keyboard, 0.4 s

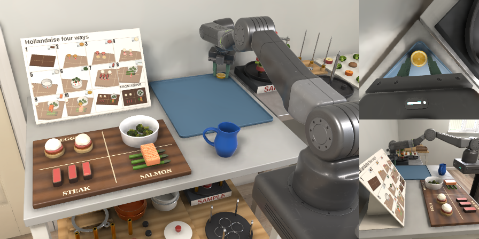R 205 673 1398, 6 99 14, 94 0 -35, 44. Base. Camera 696, 1 55 83, 100 -3 0

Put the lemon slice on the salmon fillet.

> d1 r18 s1 x1
